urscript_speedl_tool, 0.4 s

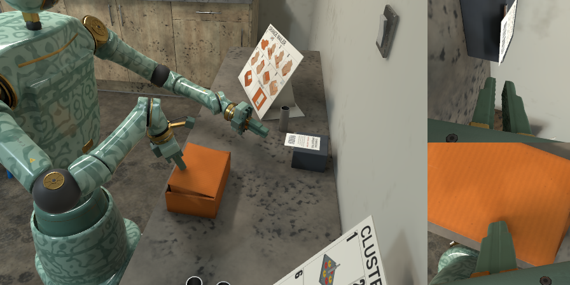R -107 641 788, 33 94 13, 36 0 -93, 0. L 162 664 987, 76 23 -61, 12 -97 -21, 10. Base. Camera 758, -1 58 81, 100 2 0

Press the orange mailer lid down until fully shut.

speedl(in_tool([-0.036, 0.072, -0.063, -0.15, 0.10, 0.49]), a=5) # right
rq_move(255) # right
speedl(in_tool([-0.127, 0.043, -0.167, 0.77, -0.43, 0.94]), a=5) # left
rq_move(255) # left
set_base([0.000, 0.000, 0.000])
